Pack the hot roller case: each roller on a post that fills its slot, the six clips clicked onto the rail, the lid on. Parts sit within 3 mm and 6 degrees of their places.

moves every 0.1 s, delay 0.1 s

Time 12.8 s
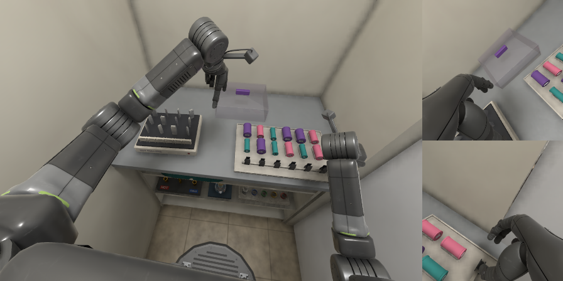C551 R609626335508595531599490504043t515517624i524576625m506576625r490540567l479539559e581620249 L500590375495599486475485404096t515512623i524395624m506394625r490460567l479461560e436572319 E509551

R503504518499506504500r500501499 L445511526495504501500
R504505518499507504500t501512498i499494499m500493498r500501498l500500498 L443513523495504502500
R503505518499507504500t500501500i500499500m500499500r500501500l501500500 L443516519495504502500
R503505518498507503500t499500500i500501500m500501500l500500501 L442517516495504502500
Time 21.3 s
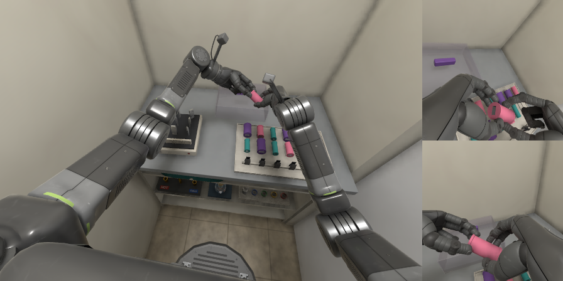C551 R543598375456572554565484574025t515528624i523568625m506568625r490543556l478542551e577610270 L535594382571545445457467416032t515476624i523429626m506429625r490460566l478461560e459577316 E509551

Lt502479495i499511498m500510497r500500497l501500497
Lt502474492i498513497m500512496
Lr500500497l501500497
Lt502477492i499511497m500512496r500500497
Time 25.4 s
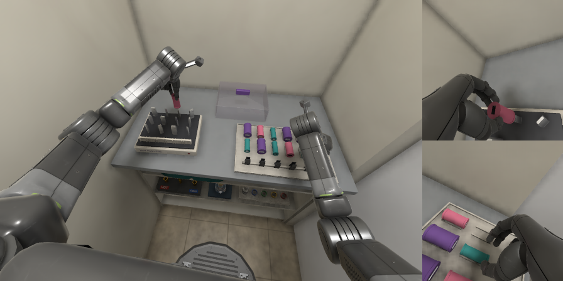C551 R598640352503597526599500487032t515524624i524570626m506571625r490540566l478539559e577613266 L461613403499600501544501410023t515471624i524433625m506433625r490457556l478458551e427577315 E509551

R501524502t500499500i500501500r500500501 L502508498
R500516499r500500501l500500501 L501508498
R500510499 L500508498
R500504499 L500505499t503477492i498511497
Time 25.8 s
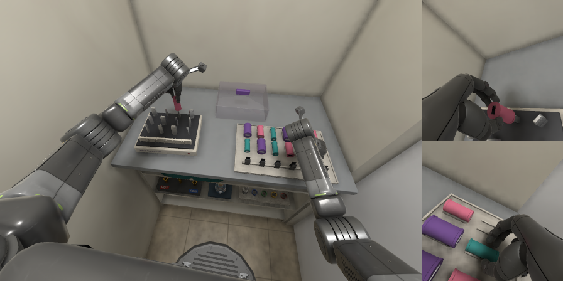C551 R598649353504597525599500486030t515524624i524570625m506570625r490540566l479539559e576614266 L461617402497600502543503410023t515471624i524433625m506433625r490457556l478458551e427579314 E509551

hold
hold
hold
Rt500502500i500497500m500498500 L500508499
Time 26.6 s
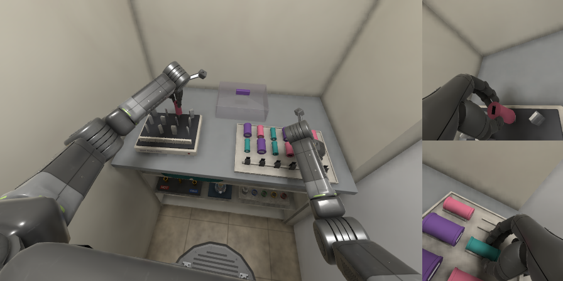C551 R598650353504597525599500486023t515527624i524565626m506566625r490540566l479539560e576614266 L462625402497600502543503410023t516471624i524433625m506433625r490457556l478458551e428583313 E509551

Rt499500500i500499500m501500500 L499512499t502482495i499509498m499509497
Rt500509497i499496498m499496498r500500498l500500499 L500505499t500494498i500503499m500503499
R499497499t502519494i498491497m499492496r500500497l500500497 Lt500501500i500499500m500499500
R499483499501499500500t503525491i498488496m499489495l501500497e505497502 L500499498t500501500i500499500
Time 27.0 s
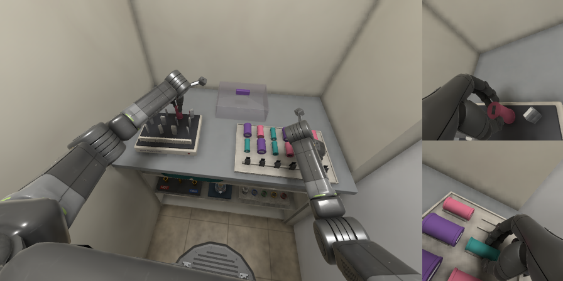C551 R598650353504597525599500486021t515528624i524564625m506564625r490540566l479539559e576614266 L461629402497600502543503410024t516472624i524433625m506432625r490457556l478458551e429584313 E509551

R496468500501498500500r500500497e507495504 L501496498t500502500i500498500m500498500
R488460503502493502500i499487496m499488495r500500497l501501498 L501484497500500499500t500502500i500498500m500498500
R478463505503488505500l501500498 L504472497500501497500t500502500i500498500m500498500
R471468508505483507500r500500497l500500498 L511466494498503492500
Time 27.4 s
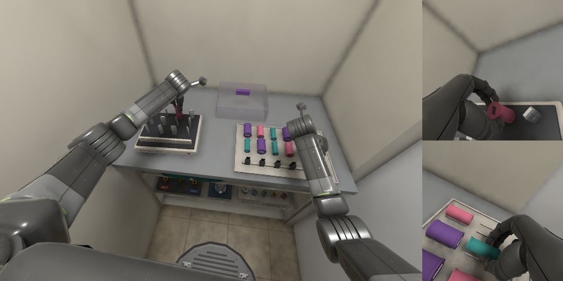C551 R595639354501596527600502491019t515529623i524563625m506564625r490540562l479540556e577613266 L462627402498600502543503410029t516474624i524430625m506430625r490457556l478458551e427583313 E509551

R467473509506481507500l500500498 L521470490497506487500t500502500r500502504l500501503
R465476510506480507500 L527475488496508483500t499502500r500501504
R465477510506480507500r500501497l500501498e501499502 L529478488496508482500r500502507l501502506e496497501
R466476510506481508500e506496503 L528480488495508482500l501501503
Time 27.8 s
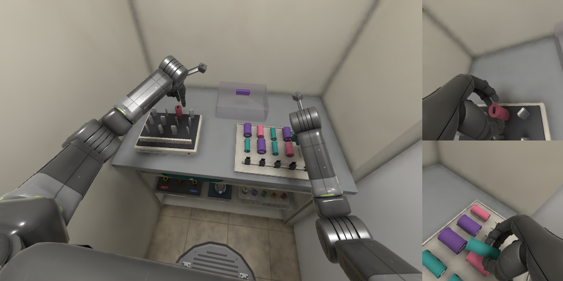C551 R582629358485594532598510516019t515529624i524563625m506564625r490540560l479540554e577613267 L470616399514599498536493407032t516476624i524429625m506429625r490458559l478459553e426582313 E509551

R466476510506481508500e510494505 L528480488495508482500r500500504l500500503
R466476510506481508500r500501499l500501499e507493506 L529479488495508482500r500500502l500500502
R465477510506480508500 L530480488495508482500r500500502
R466477510506480508500 L529480488496508482500
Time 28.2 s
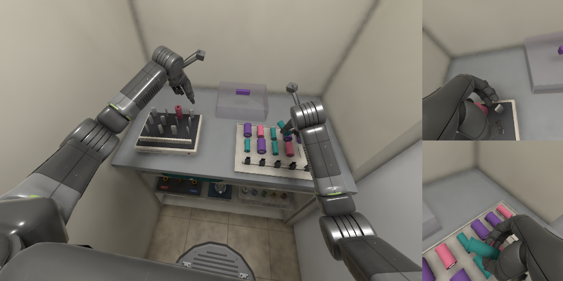C551 R569621362468589533590517541019t515529624i524563625m506564625r490541557l478541552e579611268 L482609394536593489523480405033t515477624i524429625m506429625r490459564l478460557e426581313 E509551

R466476510506480508500r499501499l500501499 L529481488496508482500r500500502l500500501
R466476511506481507500e500493511 L529481488496508482500
R465476511506481507500e507488512 L529481488495508482500
R466477511506481507500e507487512 L529481488495508482500
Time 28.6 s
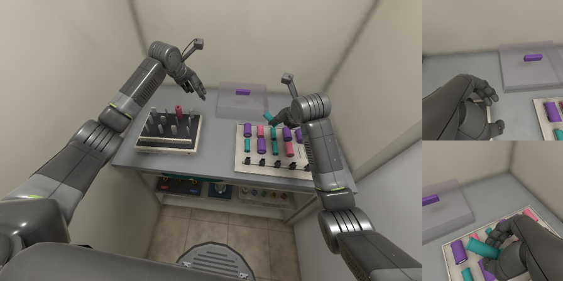C551 R557613366454584530577521561019t515529624i524563625m506564625r490542556l478542551e578609271 L492602390552583481509472404033t515477624i524429625m506429625r490459566l478460559e428582313 E509551

R466477510506480508500e501489512 L530481488495508482500l501501501
R466477511506480508500e498489513 L530481488495508482500
R466477511506480508500e503485515 L530482488495508481500
R465476511506481508500e502484516 L530481488496508481500
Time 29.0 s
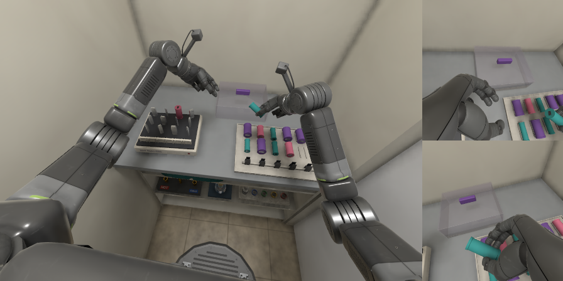C551 R543605370439577522557522579019t515529624i524563625m506564625r490542556l478542551e580605276 L504595386567567470492465406033t515477624i524429625m506429625r490459566l479461559e432584313 E509551

R467478510506482507500 L528483488496507483500
R478484507504488505500 L519488491497505489500
hold
R499498499 L501498498
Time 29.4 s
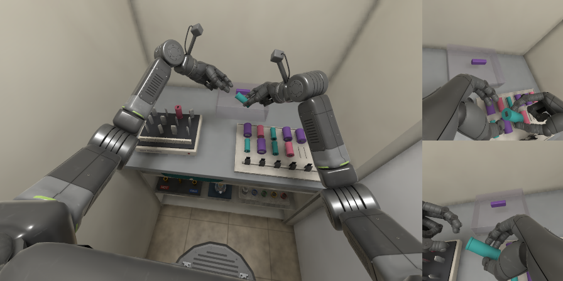C551 R531596374429570512535520592019t515529624i524563625m506564625r490542556l478542551e579600281 L514588381577549460476464410033t515477624i524429625m506429625r490459566l479461560e438585313 E509551

hold
hold
L508505495500499497500t500499500i500501500m500501500
L515510491499498495500t500492499i499504499m500504499r500500498l500500498
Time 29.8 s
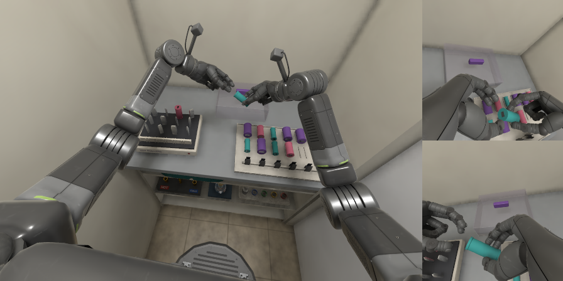C551 R531596374429569512535520592019t515529624i524563625m506564625r490542556l478542551e579600281 L515588381577549459476464410033t515477624i524429625m506429625r490459566l479461560e438586313 E509551

L518512489t500499500i500501500m500501500r500501500l500499500
L514507491t501491498i499505499m500504499r500500498l500500499
L508503494t500503501i500500501m500500501r500500501l500500501
L504501497t500496500i500501500m500502500r500500499
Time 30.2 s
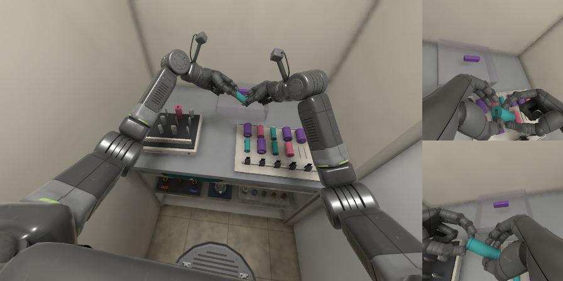C551 R531596374429569512535520591019t516529624i524563625m505563625r490542556l478542551e579600281 L520592378580545460476464410024t516471623i523433625m506432624r490460565l479461559e440590310 E509551

Lt499505502i500498501m500499501r500500501
Lt500500501i500502500m500502500
Lt500502500i500504500m500504500
Li500505500m500505500
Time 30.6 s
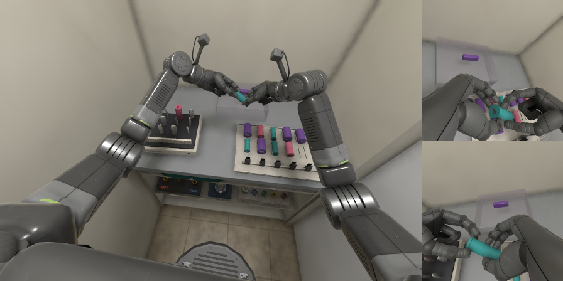C551 R531596374429569512535520591019t516529624i524563625m505563625r490542556l478542551e579600281 L521592378580545460476464410026t515474625i523433625m506433625r490460566l478461559e440590310 E509551

Li500505500m500505500
Rt502523492i497486495r500501499 Li500505500m500505500
Li500505500m500505500
Lt500496499i500502499m500502499
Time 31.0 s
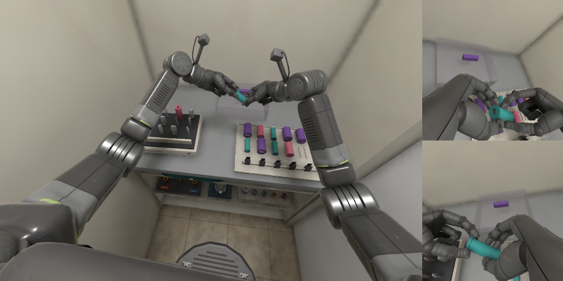C551 R531596374429569512535520592019t515529624i524563625m505563625r490543556l478542551e579600281 L521592378580545460476464410021t515475624i524439626m506438626r490460566l478461559e440590310 E509551

Lt501486497i499505498m500505497r500500498l500500498
Lt502477493i498509496m499509495r500500497l501500497
Lt502475492i498512496m499511495
R500499499t502518495i499490497m500492497 Li498513495m499513494r500500497l501499497
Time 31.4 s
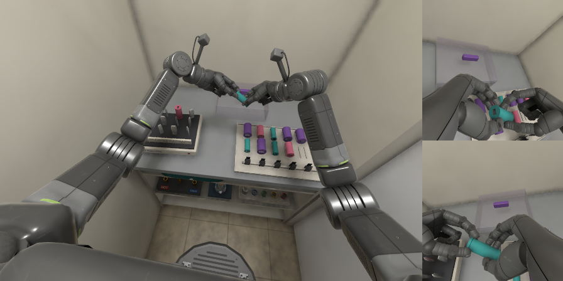C551 R531596374429569512535520592019t515529624i523563625m505563625r490543555l478542551e579600281 L521592378580545460476464410018t515472624i524439625m506439625r490460564l479461558e440590310 E509551

Rt501506499i500497499m500497499 Lr500500497
R501499499t500499500i500501500m500501500 L499499499l500500498
R501500498i500502500 Lt503476492m500512495r500500497l500500498
R502500498i499500500 L499498499
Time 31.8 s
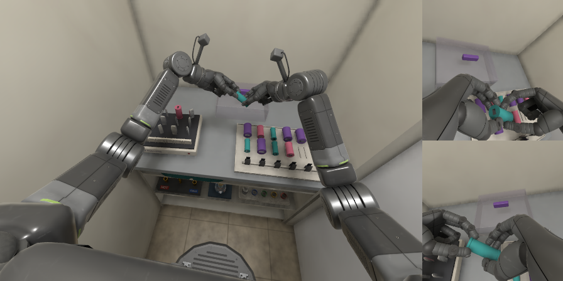C551 R531596374429569512535520592021t515528624i523564625m506564625r490543555l478542551e579600281 L521592378580545460476464410017t515471624i524440625m506439625r490460561l479460555e440590310 E509551

R505499497t500500499i500501500m500501500 L495496501i498512496r500499497l500499498
R510499495t500497500i500503500m500504500 L490493503
R515500493t500493500i500507500m500508500r500499502l500500502 L483490507
R519503491500501500500t500496500i500504500m500504500r500497503l501498505 L479488509500499501500r499499498l500499498
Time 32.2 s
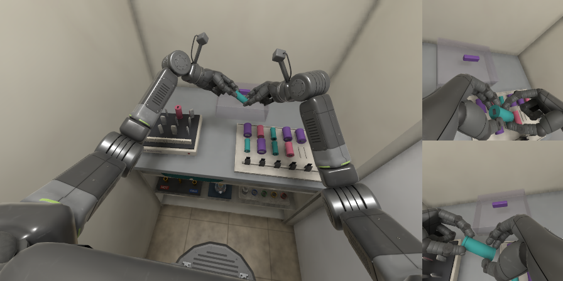C551 R532597373429569512535520591025t515526624i523566625m506566625r490543555l478542551e580600280 L519591379580545460476464410017t515471624i524440625m506439625r490459558l479459553e439590311 E509551

R524507493498506498500t500493500i500508500m500507500r500498506l500498503 L472493510500495506500
R528512495496513495500m501505500r500499504l501498505 L468499510500491512500
R530514497495517493500t500496501i501505500l500500503 L466505508500488516500r500498499
R530515498495518493500r500501504l500500502 L466506509500488517500
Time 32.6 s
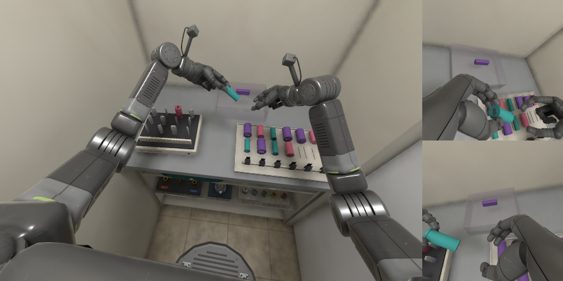C551 R542600371433572517545522587042t515518624i523575625m506575625r490540561l478540556e584602276 L508590384578553466486462409017t515471624i524440625m506439625r490458556l478458551e433586312 E509551

R531515498495519493500l500500502 L466507509500488517500
R531515498494519493500 L467506510500488517500
R531515498494519493500r500500502 L467506509500487517500
R530515498494518493500 L467506509500487517500
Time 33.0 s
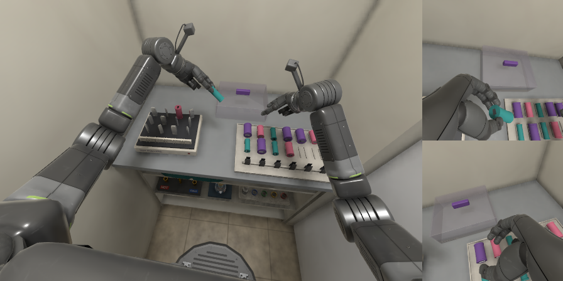C551 R555606371445579526566522571044t515517625i524576625m506576625r490541565l478540558e586603275 L495593388569569478509461408017t515471624i524440625m506439625r490457556l478458551e427583313 E509551

R530516498495518493500r500499501l501499501 L467506509500488517500
R530516499495518492500 L467507509500488517500
R531516499495519492500 L468507509500488518500
R530515499494519493500 L468507509500487518500
